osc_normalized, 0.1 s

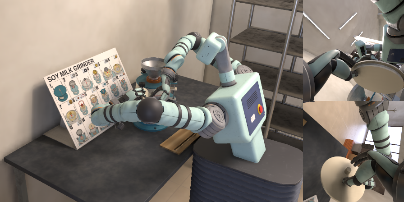R 392 213 265, 52 48 -71, -74 66 -9, 47, tips 13 9 104, 20 68 106, 5 68 105. L 417 262 294, -20 -94 -26, 38 16 -91, 4, tips 5 -30 103, 18 -43 104, 4 -50 107. Base. Camera -293 1413 978, 44 -77 -46, -85 -52 5

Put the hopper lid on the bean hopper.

[0.000, 0.008, -0.006, -0.013, 0.008, -0.026, -0.37, 0.000, 0.000, 0.000, 0.000, 0.006, 0.000, 0.000, 0.000, 0.000, 0.015, 0.004, -0.006, -0.021, 0.073, -0.003, 1.00, 0.007, -0.006, -0.006, 0.000, 0.000, 0.000, 0.000, 0.000, 0.000, 0.000, 0.000, 0.000]
